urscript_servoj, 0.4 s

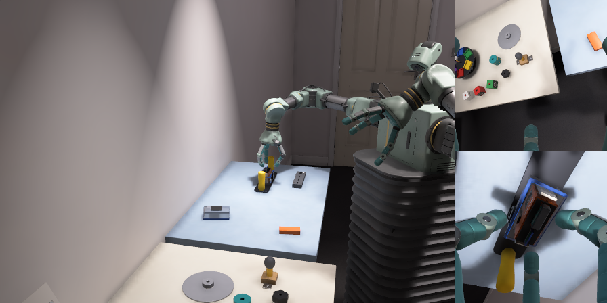R joints 103 72 -105 110 -123 101 -139, 438 -421 897, 7 -4 -100, 82 -57 8, 55, tips 0 -36 146, 31 18 147, -30 18 147. L joints 100 64 -45 140 -129 117 -72, 412 245 1177, 74 -23 -63, -31 -95 -2, 142, tips 0 82 147, 71 -41 147, -71 -41 147. Torso joints 305. Base. Camera 1034 1256 1483, -23 -93 -29, -97 24 -1
servoj([1.7952, 1.2557, -1.8344, 1.9176, -2.1474, 1.7697, -2.4282]) # right
rq_move(157) # right
set_thumb([0.000, -0.036, 0.146]) # right
set_index([0.031, 0.018, 0.147]) # right
set_middle([-0.030, 0.018, 0.147]) # right
servoj([1.7372, 1.1183, -0.7859, 2.4423, -2.2562, 2.0408, -1.2598]) # left
rq_move(0) # left
set_thumb([0.000, 0.082, 0.147]) # left
set_index([0.071, -0.041, 0.147]) # left
set_middle([-0.071, -0.041, 0.147]) # left
set_torso([0.305])
set_base([0.000, 0.000, 0.0000])

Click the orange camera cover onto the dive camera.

servoj([1.7153, 1.2097, -1.7726, 2.2440, -2.4517, 1.6983, -1.7825]) # right
rq_move(151) # right
set_thumb([0.000, -0.036, 0.147]) # right
set_index([0.032, 0.019, 0.146]) # right
set_middle([-0.032, 0.019, 0.147]) # right
servoj([1.7361, 1.1189, -0.7858, 2.4420, -2.2564, 2.0398, -1.2599]) # left
set_base([0.000, 0.000, 0.0002])
